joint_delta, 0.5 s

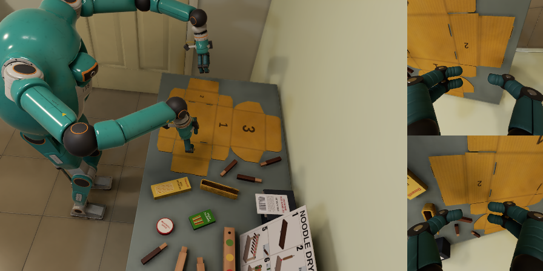R joints 88 67 -75 89 93 -64 -46, 585 -232 965, 28 21 -94, 2 97 22, 40, tips 0 -29 129, 12 28 130, -12 28 130. L joints 81 50 -53 75 82 -78 -58, 624 175 967, 25 -25 -94, 15 96 -22, 40, tips 0 30 130, 12 -28 131, -12 -28 131. Torso joints 473. Base. Camera 556 -1010 1956, 5 63 -77, 99 3 10

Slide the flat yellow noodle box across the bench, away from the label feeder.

R433468512453447634448501t500500500i500500500m500500500 L447460513454459635436499t500500500i500500501m500500501 B500500500
